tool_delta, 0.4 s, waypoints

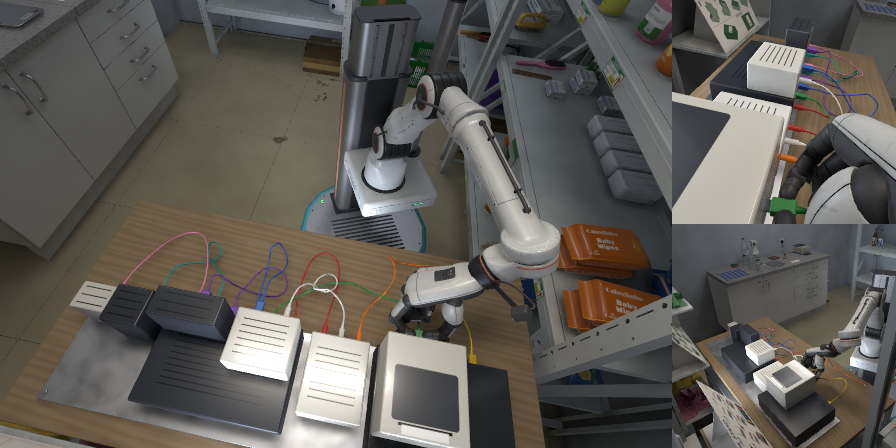R 213 707 198, -5 90 -43, -96 8 28, 2, tips 22 51 153, 25 82 158, 9 65 88, -15 61 79, -31 60 72. Base. Camera 810, 5 82 57, 100 -5 0

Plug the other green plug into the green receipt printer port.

R497500497499500500498t507526486i506473483m500500500r500500499l501500500 B500500500
